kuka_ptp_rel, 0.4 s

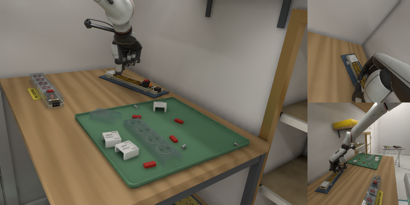R joints -5 21 103 32 45 -91, 647 159 55, 0 -2 -100, 59 80 -2, 1, tips 25 51 154, 26 83 156, 9 63 92, -14 60 82, -31 58 75. Torso joints 404. Camera 207 -762 365, 51 77 -38, 85 -53 8

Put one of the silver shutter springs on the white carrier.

PTP_REL {A1 -5.71, A2 14.33, A3 -22.17, A4 -11.69, A5 25.61, A6 -22.43}
GRIP(0.0)
